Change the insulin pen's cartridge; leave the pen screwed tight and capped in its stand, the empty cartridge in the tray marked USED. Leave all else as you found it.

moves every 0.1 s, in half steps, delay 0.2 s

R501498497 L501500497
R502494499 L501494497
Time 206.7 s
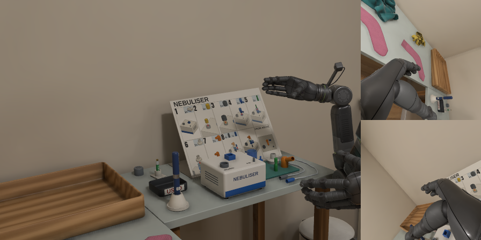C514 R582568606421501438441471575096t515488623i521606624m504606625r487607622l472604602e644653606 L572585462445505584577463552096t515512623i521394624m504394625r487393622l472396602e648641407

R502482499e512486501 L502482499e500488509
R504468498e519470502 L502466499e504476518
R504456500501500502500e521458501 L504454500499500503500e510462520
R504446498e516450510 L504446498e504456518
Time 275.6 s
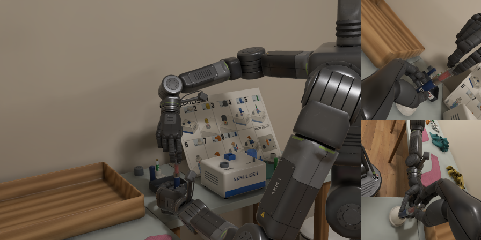C514 R495611566500600502505502400007t515535624i524558625m506556625r490543556l478542551e562548619 L493634565524510597597500476013t516469624i525441626m507440625r490457556l478458551e537618443

R503498501502386499500
R503498501503386498500e440496403
R502498499503386498500 Le500500500
R502496499503400498500
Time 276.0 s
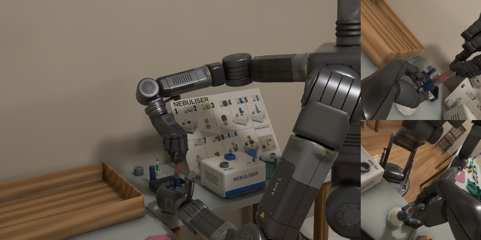C514 R495611566499600500581501441007t515535624i524558625m506557625r490543556l478542551e545550597 L493634564524510597597500476013t516469624i525441626m507440625r490457556l478458551e537618443

R501494502503440498500
R502490503503476501500
hold
hold
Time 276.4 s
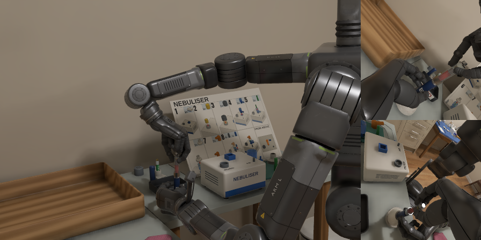C514 R495610565500600501598500483007t514535624i524558625m506557625r490543556l478542551e540549588 L493634564524510597597500476013t516469624i525441626m507440625r490457556l478458551e537618443

hold
R501490502500502500500
R503480501500506500500
R503462501500524500500
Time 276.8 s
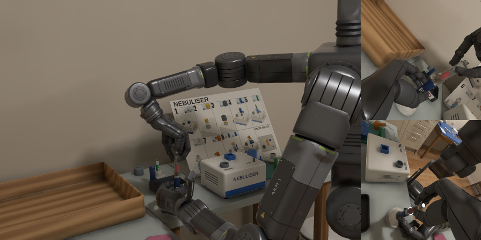C514 R495609566499600501599501483007t514535624i524558625m506557625r490543556l478542551e540548588 L493634564524510597597500476013t516469624i525441626m507440625r490457556l478458551e537618443

R504446500501546502500e512470530
R506434501501570502500e524466551
R511430503500584500500e538464568
R526442508497588499500
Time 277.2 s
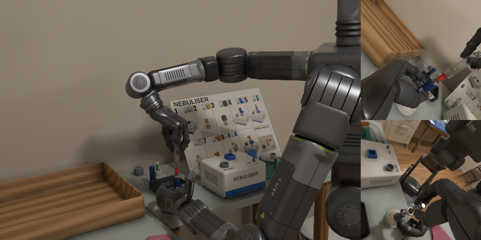C514 R495600566499600502590502456007t514535624i524558625m506557625r490543556l478542551e543543594 L493634564524510597597500476013t516469624i525441626m507440625r490457556l478458551e537619443

R540462515497586499500
R547498518497582499500
R545530519497578499500e590510592
R537560515496576500500e582520576
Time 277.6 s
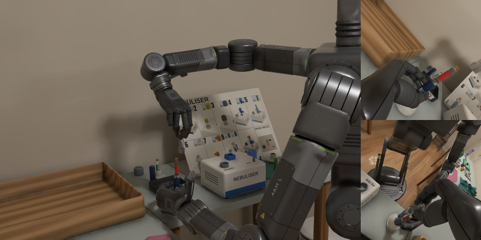C514 R500592568500600502555501416007t514535624i524558625m506557625r490543556l478542551e552539608 L493634564524510597597500476013t516469624i525441626m507440625r490457556l478458551e537619443

R528576511496576500500e579528564
R522584510497574499500e571528550
R520584509498570501500
R518582506498560501500
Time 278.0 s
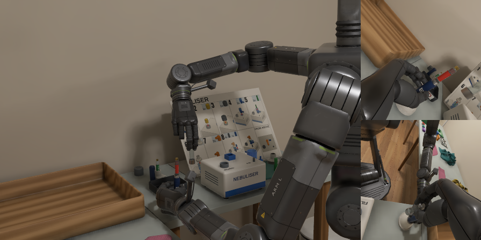C514 R507604571501600499504499400007t514535624i524558625m506557625r490543556l478542551e569543624 L493634564524510597597500476013t516469624i525441626m507440625r490457556l478458551e537619443

R515582505498550501500
R511580503498544501500e523522511
R509576504499538503500e516518507
R508564502499530503500e509516504
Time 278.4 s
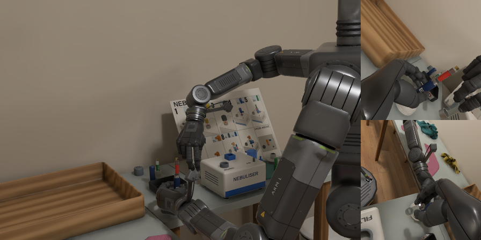C514 R510622572500600498464498407007t514535624i524558625m506557625r490543556l478542551e579549630 L493634564524510597597500476013t516468624i525441626m507440625r490457556l478458551e537618443

R507548500498520501500e503514501
R504532500500510500500e496510498
R502518499t501510497i499493498m500495498
R499508498t500503499i500498499m500498499
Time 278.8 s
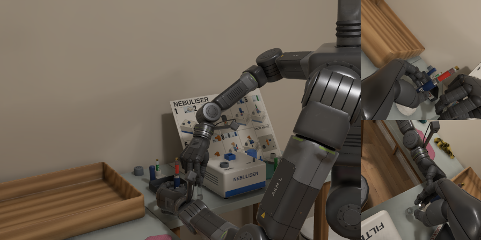C514 R511634573499600497447497415007t514535624i524558625m506557625r490543556l478542551e582552631 L493634564524510597597500476013t516468624i525441626m507440625r490457556l478458551e537619443

Rt500499500i500501500m500501500
Rt500499500i500502500
Rt500499500i500502500m500502500
Rt500498500i500502500m500502500
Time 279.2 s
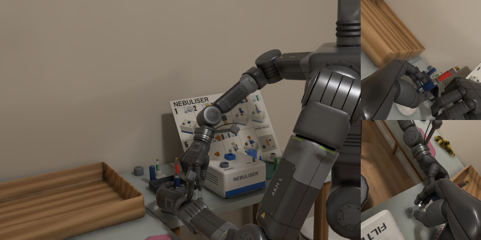C514 R511636573499600497447497415010t514533624i524559626m506558625r490543556l478542551e581553631 L493634564524510597597500476013t516468624i525441626m507440625r490457556l478458551e537619443

Rt500494500i500506500m500507500r500499501l500499501
Rt501490500i500510500m500511500r500499502
Rt501493500r500498506l500499504
Rr500499504
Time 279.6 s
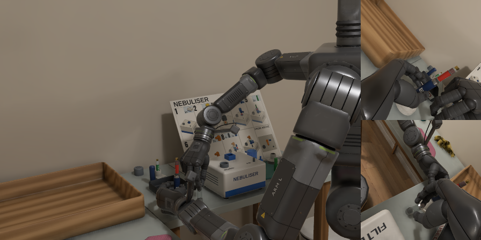C514 R511636573499600497447497415019t514529624i524563625m506563625r490542556l478541551e581553631 L493634564524510597597500476013t516468624i525441626m507440625r490457556l478458551e537619443

Rt500499500r500499507l501499506
Rl500500503
Rr500499503l500500503
Rr500500502
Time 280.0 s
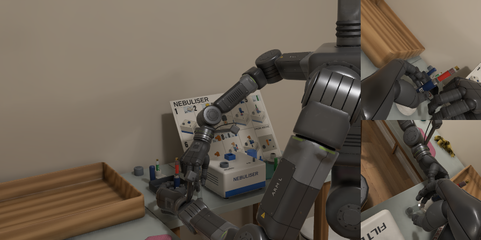C514 R511636573499600497447497415031t515524624i524570625m506570625r490541563l478540557e581553631 L493634564524510597597500476013t516468624i525441626m507440625r490457556l478458551e537619443

Rm501500500
R502492499l501499501 Lt500476491i497513495
R502482499l501499501
R500460500
R499442498
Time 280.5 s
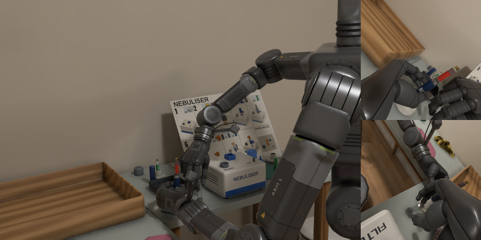C514 R511635573499600497447497415032t515524624i524570625m507570625r490540566l479539559e581552631 L493634564524510597597500476013t516468624i524441626m507440625r490457556l478458551e537619443

R501442497
R502458499
R502476499
hold
